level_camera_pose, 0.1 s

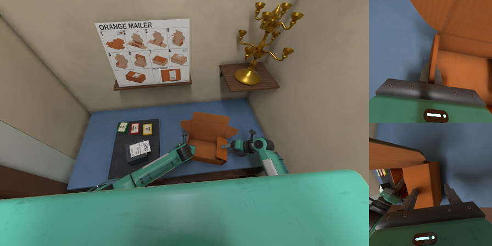R 254 757 329, -55 79 25, 80 59 -9, 71. L 17 815 379, 11 82 57, 98 0 -19, 9. Base. Head -5 56. Camera 1703, 0 83 56, 100 0 0
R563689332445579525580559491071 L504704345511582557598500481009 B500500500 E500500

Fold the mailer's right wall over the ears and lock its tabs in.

R558690333441575528577564493057 L504706345511581558598500482000
